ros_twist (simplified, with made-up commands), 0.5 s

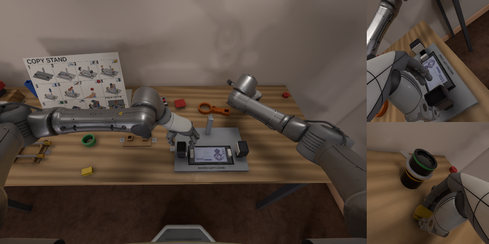R 753 -341 22, 0 0 -100, 56 -83 0, 18, tips 16 35 134, 25 69 135, 7 69 135, -11 46 60. L 463 6 117, -1 2 -100, -1 100 2, 54, tips 13 -15 134, 26 -86 135, 7 -86 136, -11 -43 71. Base. Head 0 52. Camera 132 -1 674, 62 0 -79, 0 -100 0

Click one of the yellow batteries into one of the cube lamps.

right_twist: {linear: {x: -0.031, y: 0.010, z: 0.063}, angular: {x: 0.01, y: 0.00, z: 0.34}}
right_gripper: {position: 0.003}
right_thumb: {thumb_x: 0.000, thumb_y: 0.000, thumb_z: 0.000}
right_index: {index_x: 0.000, index_y: 0.000, index_z: 0.000}
right_middle: {middle_x: 0.000, middle_y: 0.000, middle_z: 0.000}
right_ring: {ring_x: 0.000, ring_y: 0.000, ring_z: 0.000}
left_twist: {linear: {x: -0.021, y: 0.129, z: 0.031}, angular: {x: -0.02, y: 0.00, z: -0.44}}
left_gripper: {position: 0.043}
left_thumb: {thumb_x: 0.001, thumb_y: -0.013, thumb_z: 0.000}
left_index: {index_x: 0.000, index_y: 0.010, index_z: 0.000}
left_middle: {middle_x: 0.000, middle_y: 0.010, middle_z: 0.000}
left_ring: {ring_x: 0.000, ring_y: 0.000, ring_z: 0.000}
cmd_vel: {linear: {x: 0.000, y: 0.000}, angular: {z: 0.000}}
head: {pan: 0.00, tilt: 0.00}
